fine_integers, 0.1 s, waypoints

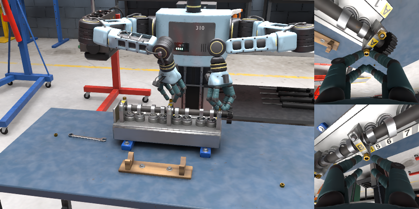R 309 -47 991, -27 14 -95, -47 -88 0, 20, tips 19 -18 131, 19 18 131, -19 19 131, -19 -18 131. L 383 148 990, 25 17 -95, -57 82 -1, 8, tips 19 12 131, 19 -12 130, -19 -7 128, -19 5 128. Base. Camera 1542 127 1516, -89 -17 -41, -19 98 -1
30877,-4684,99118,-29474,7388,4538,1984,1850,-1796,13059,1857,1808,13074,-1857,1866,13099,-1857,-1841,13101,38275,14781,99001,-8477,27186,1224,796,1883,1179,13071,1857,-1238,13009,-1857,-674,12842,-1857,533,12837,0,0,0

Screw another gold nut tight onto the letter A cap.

30839,-4488,99118,-29095,8370,4373,1204,1850,-1396,13059,1857,1408,13074,-1857,1366,13099,-1857,-1341,13101,38004,15137,99001,-11656,26098,1715,0,1883,1079,13071,1857,-1338,13009,-1857,-574,12842,-1857,633,12837,-50,59,3
